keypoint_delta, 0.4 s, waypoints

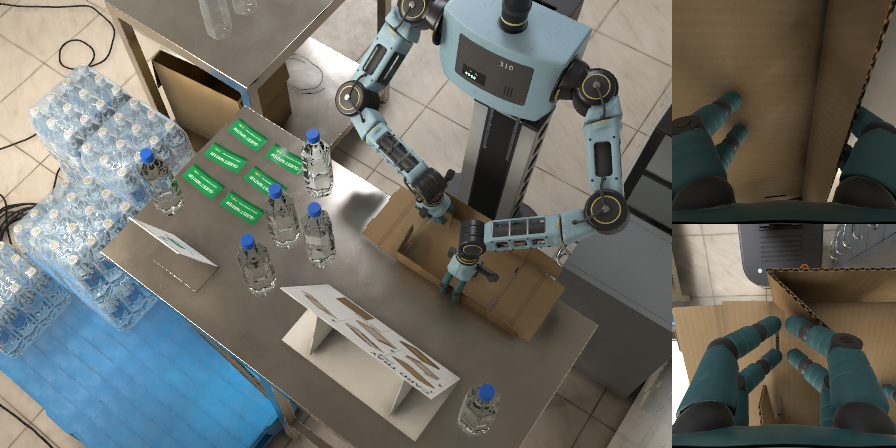R 181 1793 984, 15 97 20, 79 1 -61, 3, tips 18 -10 131, 19 9 131, -19 10 131, -19 -10 131. L 231 1818 787, -6 100 -8, -61 -10 -79, 76, tips 19 46 131, 19 -46 131, -19 -46 131, -19 46 131. Base. Camera 1840, -4 88 47, 100 5 0

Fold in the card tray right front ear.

R522498492492500504508500492t500494500i500508500m500505500r500494500 L502511504495496489499503496t500500500i500496500m500499501r500499500 B500500500
